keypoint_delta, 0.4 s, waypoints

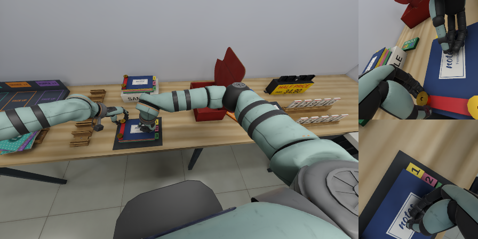R -163 494 294, -77 62 14, 61 78 -12, 4, tips 13 31 105, 18 48 105, 3 47 105. L -260 497 327, -1 100 -1, -62 -1 -78, 23, tips 11 -21 105, 16 -58 106, 4 -56 105. Base. Camera 546, 3 82 57, 100 -4 0

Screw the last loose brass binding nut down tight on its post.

R500509501491489502507510499t500500499i500501500m499526505 L499500501523500500481499504t502496500i502504500m500501500 B500500500
